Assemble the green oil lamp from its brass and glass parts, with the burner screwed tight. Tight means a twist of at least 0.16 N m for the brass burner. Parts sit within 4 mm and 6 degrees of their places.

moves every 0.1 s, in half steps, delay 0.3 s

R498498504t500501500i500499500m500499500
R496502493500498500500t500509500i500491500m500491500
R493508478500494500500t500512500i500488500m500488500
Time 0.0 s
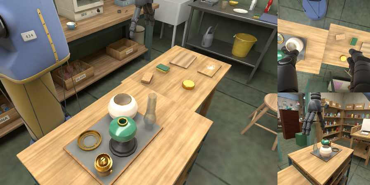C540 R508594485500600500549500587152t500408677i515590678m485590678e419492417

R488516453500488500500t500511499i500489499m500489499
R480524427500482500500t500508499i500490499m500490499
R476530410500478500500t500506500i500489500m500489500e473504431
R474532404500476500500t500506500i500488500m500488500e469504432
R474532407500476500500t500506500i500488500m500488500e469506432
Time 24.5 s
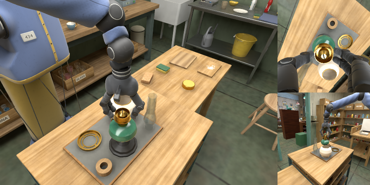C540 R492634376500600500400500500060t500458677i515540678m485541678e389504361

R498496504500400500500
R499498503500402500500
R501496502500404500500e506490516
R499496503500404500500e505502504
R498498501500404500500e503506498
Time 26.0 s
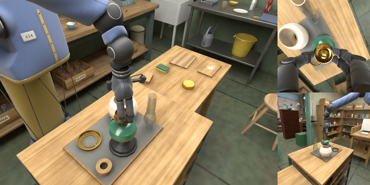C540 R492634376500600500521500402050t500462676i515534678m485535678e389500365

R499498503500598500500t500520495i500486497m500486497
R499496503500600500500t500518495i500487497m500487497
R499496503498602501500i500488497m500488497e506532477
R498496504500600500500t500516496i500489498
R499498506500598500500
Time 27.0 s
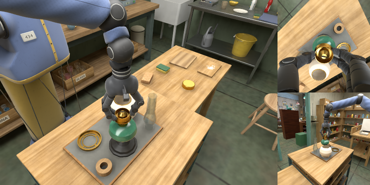C540 R492634376500600500400500500048t500463676i515534678m485534678e388516350

R499498506500598500500
R499498506500600500500e504528485
R499498506500598500500i500490498
R499498506500598500500
R499498506500596500500e507528488
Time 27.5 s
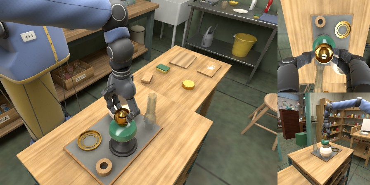C540 R492634375500600500441500580048t500463676i515534678m485534678e388523346

R499498506500596500500
R502498506500594500500
R502498506500596500500e506522491
R501498504500594500500
R501498504500592500500
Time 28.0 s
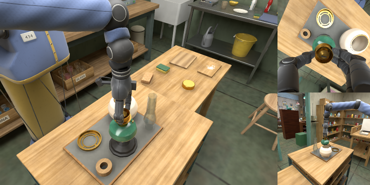C540 R491634376500600500527500596048t500463676i515534678m485534678e389530342

R501498504500590500500e506518494
R501498504500588500500e502490506
R502498506500586500500e502490506
R501498504500588500500
R501498504500588500500
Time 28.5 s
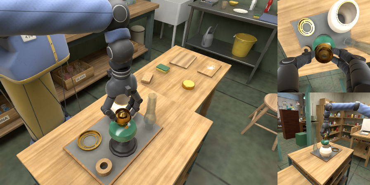C540 R491634376500600500591500542048t500463676i515534678m485534678e389532341

R501498504500588500500e505512497
R501498504500588500500e504500502
R501498504500592500500
R501498504500574500500
R499498503500536500500
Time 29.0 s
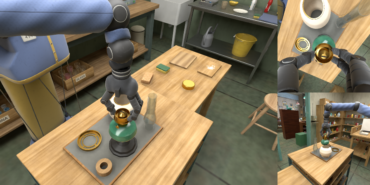C540 R491634376500600500592500462048t500463676i515534678m485534678e390534341

hold
hold
Rt500512497i500493498m500492498e502488506
Rt500504499i500497499m500497499
Rt500499500i500501500m500501500e502482511
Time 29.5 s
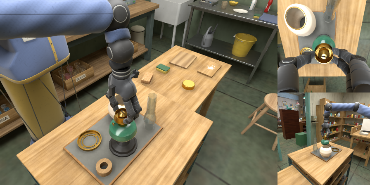C540 R491634376500600500575500433048t500463676i515534678m485534678e390536339

R499496503500494500500t500498500i500502500m500502500
R501496504500472500500t500497500i500503500m500503500
R499498503500448500500t500496500i500504500m500504500
R499498503500426500500
R499496503499410498500i500503500m500503500
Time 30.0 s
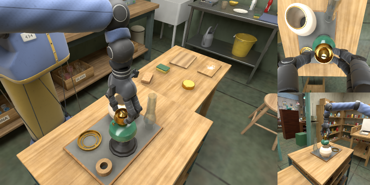C540 R492634376500600500583500445054t500460676i515537678m485537678e389531342

R499496503499402498500
R498496504500402500500i500502500e501480512
R499496503500402500500
R499496503500402500500
R499496503500402500500e503480515
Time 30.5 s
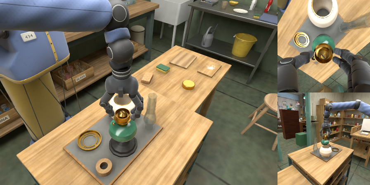C540 R492634376500600500596500527060t500457676i515540678m485540678e389527343

R499498503500402500500
R499496506499402498500e503478515
R498496504499402498500
R497496502500402500500e502476518
R499498503500402500500
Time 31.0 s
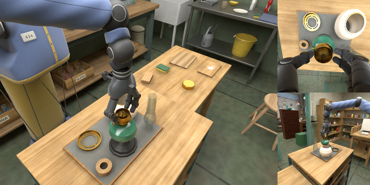C540 R492634376500600500544500590060t500457676i515541678m485540678e388521347

R501496504500402500500
R499498503499400498500e505476521
R499496503499402498500
R498496504500402500500
R499496503500402500500e506476523
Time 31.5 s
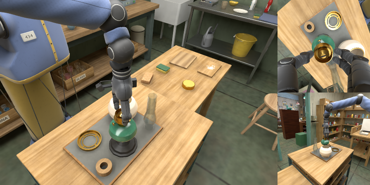C540 R492635376500600500455500589061t500457676i515541678m485540678e388513353

R499498503499402498500
R499496503499398498500
R498496504500398500500e508474530
R499496503500396500500
R499496503499398498500
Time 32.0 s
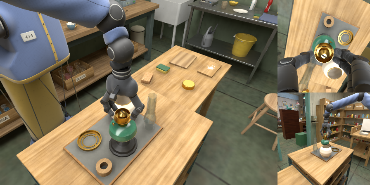C540 R492634376500600500401500517061t500457676i515541678m485540678e389506359

R498498504499396498500e508474533
R498496504500408500500t500505500i500495500m500495500
R499496503500446500500e508496512
Rt500505500e504514488
Rt500505500i500495500m500495500e503520479
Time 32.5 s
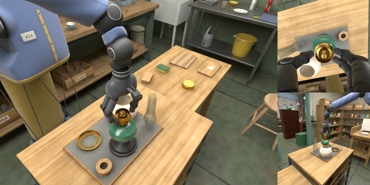C540 R492634376500600500429500430059t500458676i515540678m485540678e390497369

R499498503500506500500t500505499e502526474
R501498504500526500500t500515496i500490498m500490498e502534467
R498498504500550500500t500523493i500483496m500483496
R498498504500574500500i500484496
R498498504500590500500t500520494
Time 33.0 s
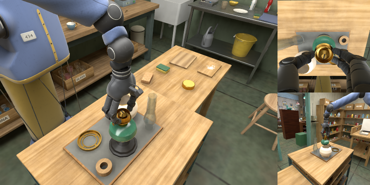C540 R492634376500600500428500430049t500463676i515535678m485535678e389501364

R498496504500596500500t500519495i500486497m500485497
R498496504500600500500t500517496i500487497m500487497e504534473
R499498506500600500500i500488497
R499498506500600500500t500516496m500488497
R498498504500600500500i500489497e504532478
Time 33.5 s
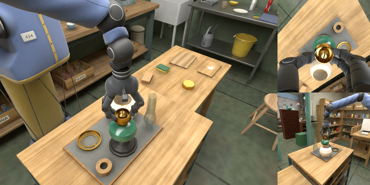C540 R492634376500600500400500504048t500464676i515534678m485534678e388509356

R499498506500598500500i500489498m500489498
R499498506500598500500
R499498506500598500500e507532481
R499498506501598502500
R499498506501600502500
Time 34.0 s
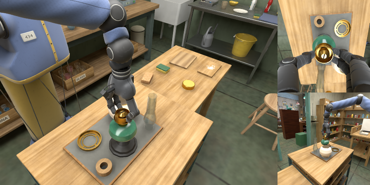C540 R492635376501600500444501583048t500463676i515534678m485534678e388517349

R499498506500598500500t500515497i500490498e504530485
R499498506500598500500
R500498507500598500500e505528487
R499498506500598500500i500491498m500490498
R499498506500598500500t500514497i500492498m500491498e507526488
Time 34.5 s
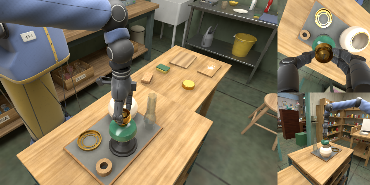C540 R491635376500600500533500594048t500463677i515534678m485534678e388524345

R501498504500600500500
R501498504500598500500m500492498
R501498504500600500500t500513497e504526488
R501498504500596500500e503514493
R501498504500584500500m500491498e500486507
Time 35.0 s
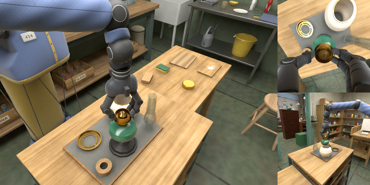C540 R491635376500600499595500530048t500463677i515534678m485534678e389531342

R501498504500566500500t500514497e497460521
R501498504500548500500e497462521
R501498504500536500500
R499498503499520498500
hold
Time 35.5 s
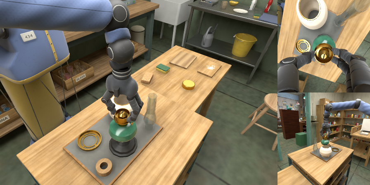C540 R491635376499600500591500458048t500463677i515534678m485534678e389525345

hold
R501498504500498500500t500510498i500494499m500493499
Rt500503500i500498500m500498500
Rt500499500i500501500m500501500
R499494503500498500500t500498500i500502500m500502500
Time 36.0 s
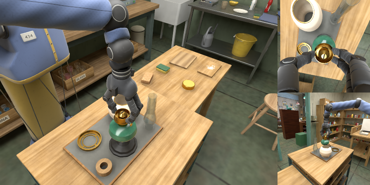C540 R491635376500600500589500454048t500463677i515534678m485534678e389525345

R499480503500490500500t500497500i500504500m500504500e498490504
R499464503500480500500t500496500i500505500m500505500e494478509
R496446505500470500500t500487500i500513500m500513500e490468514
R493436504500464500500t500481500i500520500m500519500e486450526
R484436506500462500500t500476500i500525500m500525500e476436533
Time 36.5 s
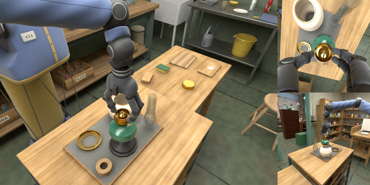C540 R492631376500600500592500461056t500459677i515538678m485538678e388522346

R475440505500462500500t500477499i500525499m500525499e470446523
R458456506500464500500i500517499e461468502
R446476505500464500500e454480490
R438498505500464500500i500503500
R440512507500462500500m500501500
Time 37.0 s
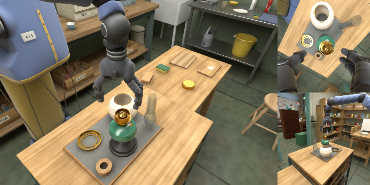C540 R486616377500600500600500495119t500428677i515570678m485570678e380508351

R443524509499462503500
R448530509499464503500e471522471
R451536509500464500500
R451540506500464500500
R456544506501464502500
